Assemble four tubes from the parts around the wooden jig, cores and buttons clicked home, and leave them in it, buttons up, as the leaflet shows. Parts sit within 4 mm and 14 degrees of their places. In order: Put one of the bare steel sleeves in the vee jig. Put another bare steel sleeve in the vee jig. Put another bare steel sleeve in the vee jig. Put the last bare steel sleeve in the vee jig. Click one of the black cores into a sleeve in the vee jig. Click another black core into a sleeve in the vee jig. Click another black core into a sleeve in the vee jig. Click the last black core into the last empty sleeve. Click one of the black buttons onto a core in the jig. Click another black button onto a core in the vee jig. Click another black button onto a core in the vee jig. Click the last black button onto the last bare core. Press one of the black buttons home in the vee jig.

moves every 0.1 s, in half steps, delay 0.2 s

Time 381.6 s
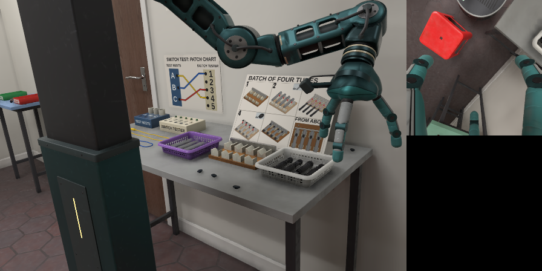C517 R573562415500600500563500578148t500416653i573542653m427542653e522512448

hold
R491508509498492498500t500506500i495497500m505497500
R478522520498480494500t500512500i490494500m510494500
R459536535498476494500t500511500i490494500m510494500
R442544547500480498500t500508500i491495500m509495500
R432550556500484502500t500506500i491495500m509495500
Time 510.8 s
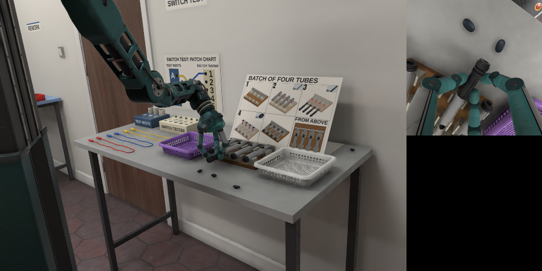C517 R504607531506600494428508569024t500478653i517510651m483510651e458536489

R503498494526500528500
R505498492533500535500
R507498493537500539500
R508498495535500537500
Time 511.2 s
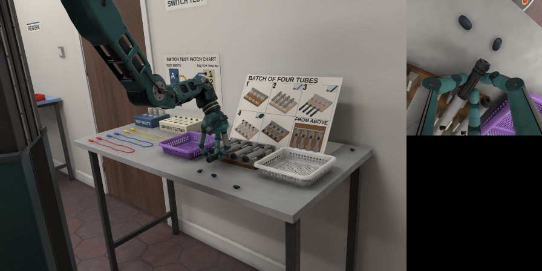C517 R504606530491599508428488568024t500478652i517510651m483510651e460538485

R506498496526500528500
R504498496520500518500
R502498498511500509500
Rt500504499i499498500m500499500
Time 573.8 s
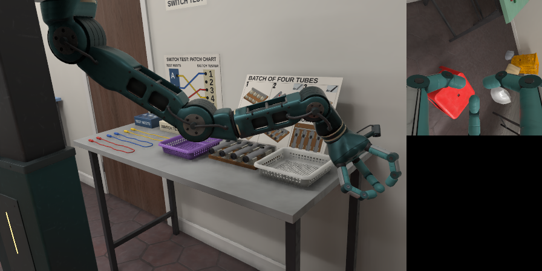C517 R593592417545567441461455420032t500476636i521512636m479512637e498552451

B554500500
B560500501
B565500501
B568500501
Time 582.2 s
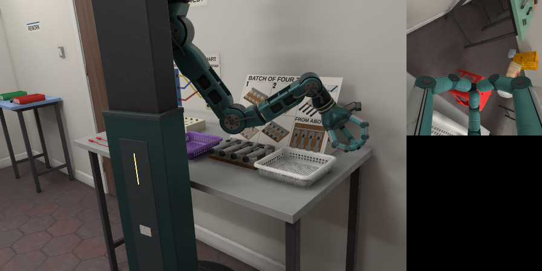C517 R611594488539567437457453423010t500485636i512507635m489506636e523574527

Ri500498499m500498499 B469500500
Ri499498499m501498499 B458500500
R495496492502500498500i499498499m501498499 B449500500
Ri499498499m501498499 B442500500
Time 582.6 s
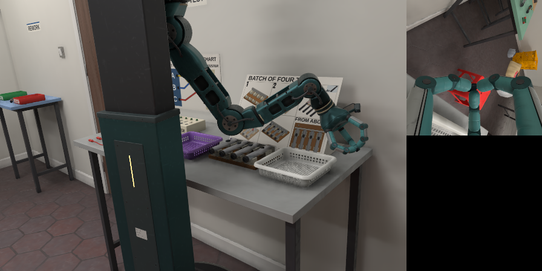C517 R607594481539567436457452423011t500485636i512507635m489506636e516574517

R498500500i499498499m501498499 B437500500
Ri499498499m501498499 B434500500
Ri499498499m501498499 B435500501
Ri499498498m501498499 B437500501
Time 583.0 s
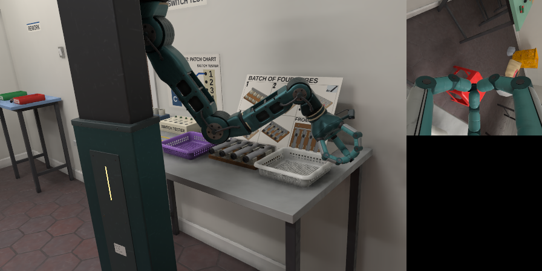C517 R593594460540567437456453423011t500485636i512507635m489506636e502574495

Ri499498498m501498499 B443500500
Ri499498499m501498499 B451500500
Ri499498499m501498499 B461500500
Ri499498499m501498499 B473500500
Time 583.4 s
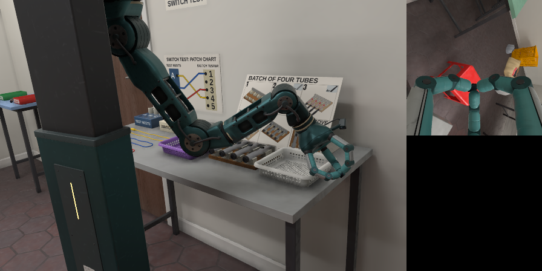C517 R578594438540567437456453423011t500485636i512507635m489506636e488574475

Ri499498499m501498499 B485500500
Ri499498499m501498499
Ri499498499m501498499
Ri499498499m501497499
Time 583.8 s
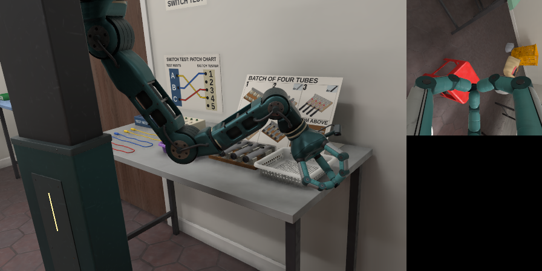C517 R572594429540567437456453423011t500485636i512507635m489506636e484574468

Ri499497498m501497499
Ri499497498m501497499
Ri499497498m501497499
Ri499497499m501497499
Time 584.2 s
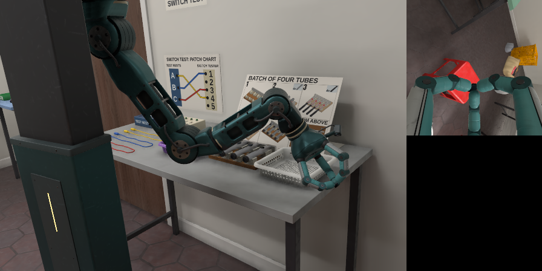C517 R573594430540567437457453423011t500485636i512507635m489506636e484574468

Ri499497499m501497499
Ri498497499m501497499
Ri498497498m501497499
R498500502498498500500t500503499i498497498m502497499
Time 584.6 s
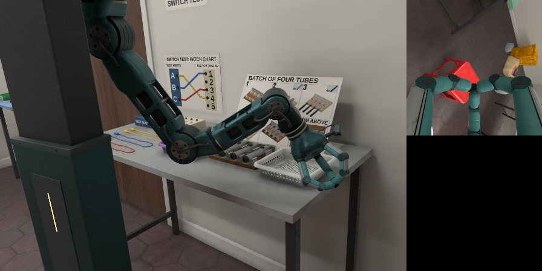C517 R573594430540567437457453423010t500485636i512507635m489506636e484574468

R495500514490486503500i498497498m502497498
R492502529480472506500i498497498m502497498
R486504545466454507500i498497498m502497498
R481504558456440508500i498497498m502497498
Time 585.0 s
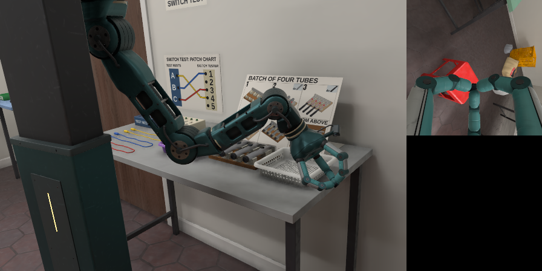C517 R572594432543564437463449423010t500486636i512507636m489506636e482576470

R479504564455434510500i498497498m502497498
R481502562457436512500i498497498m502497498
R483502558461440511500i498497498m502497498
R486502549465446511500i498497498m502497498
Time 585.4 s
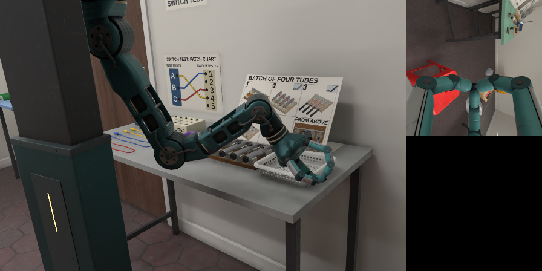C517 R570594443563551442494428431010t500486636i512507636m489506636e473580474

R487502543471454510500t500502499i498497498m502497498
R489502539473458508500i498497498m502497498
R489500537474462506500i498497498m502497498
R489502537476464506500i498497498m502497498
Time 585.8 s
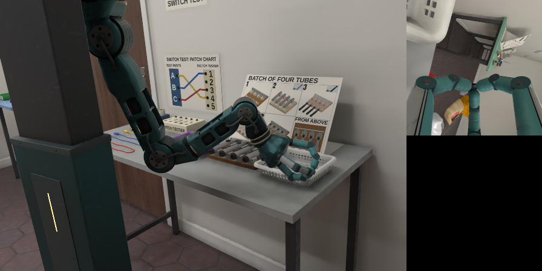C517 R567595454580543459524414456010t500486636i512507636m489506636e466583477

R491500535480466506500i498497498m502497498
R491500533481466508500i498497498m502497498
R492500531481468508500i498497498m502497498
R492500531480468506500i498497498m502497498
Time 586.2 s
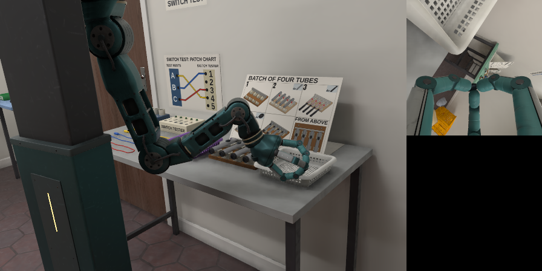C517 R564595463588541477538409482010t500486636i512507636m489506636e461584478

R490500531480468504500i498497498m502497498
R489500533480466504500i498497498m502497498
R489500537478462506500i498497498m502497498
R489500539476460506500i498497498m502497498
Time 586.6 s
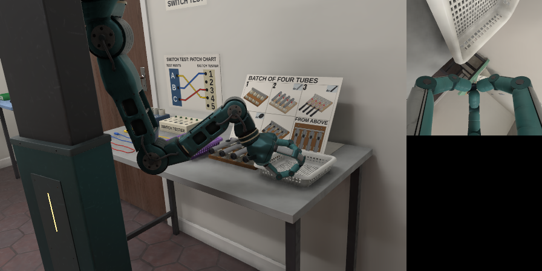C517 R563595470590543492543410506010t500486636i512507636m489506636e459585479

R491500543474456506500i499497498m502497498
R490500545470452504500i499497498m502497498
R488500549468448505500i498497498m502497498
R486502553464442505500i498497498m502497498
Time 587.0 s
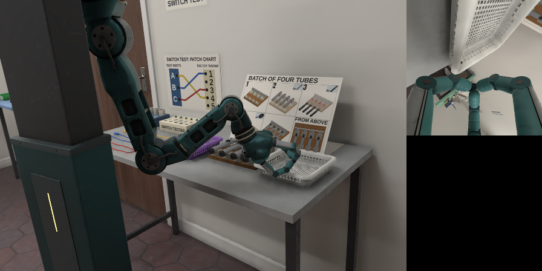C517 R560595480587547512540416535010t500486636i512507635m489506636e459585480

R487500559462436503500i498497498m502497498
R485500563460432501500i498497498m502496498
R483502568454426502500i498497498m502496498
R484504572452422504500i498497498m502496498
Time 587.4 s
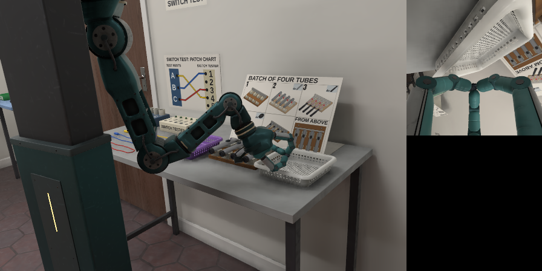C517 R558595491578554532523428566010t500486636i512507635m489506636e460584481

R484504572450420504500i499497498m502497498
R484504572448420502500i499497498m502497498
R484502574448420502500i498497498m502497498
R484502574448420504500i498497498m502497498
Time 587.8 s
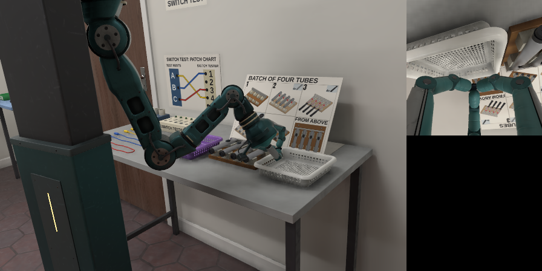C517 R553596506553570548479456587010t500486636i512507635m489506636e464583484

R484502572446420506500i499497498m502497498
R484502570447422508500i499497498m502497498
R485502565451430510500i499497498m502497498
R487502557454438508500i498497498m502497498
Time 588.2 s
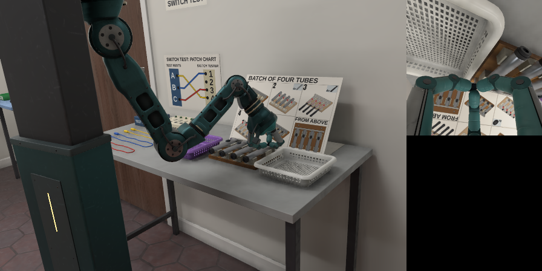C517 R549598523520591536426490567010t500486636i512507635m489506636e474578495

R489500543464452505500i498497498m502497498
R492500529476468502500i499497498m502497498
R495500512488486501500i499497498m502497498
Ri499497498m502497498
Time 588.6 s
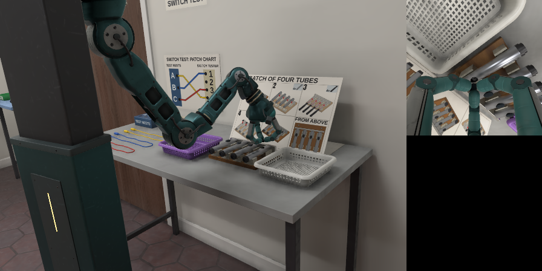C517 R546598533505599511405501533010t500486636i512507635m489506636e478574503

Ri499497499m502497498
R500500500502500500500i499497499m502497498
Ri499497499m502497498
R500502500500498500500i499497498m502497498
